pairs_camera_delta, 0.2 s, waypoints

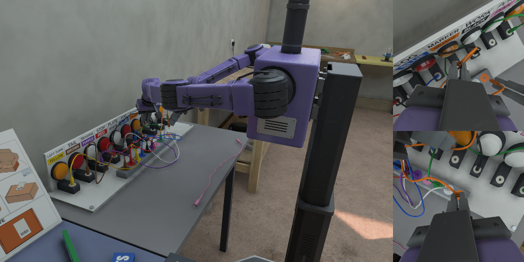R -119 -43 1426, -54 80 24, -21 -41 89, 8. L -238 -54 1387, -27 59 76, 90 -14 42, 9. Base. Camera 634, 4 -92 -40

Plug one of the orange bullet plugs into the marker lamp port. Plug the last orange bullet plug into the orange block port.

R: position x=+0 y=+15 z=+6 rotation rx=-1.0 ry=+0.2 rz=+1.0 grip=-8 | L: position x=-2 y=+31 z=+11 rotation rx=+1.3 ry=-0.5 rz=+0.1 grip=-9
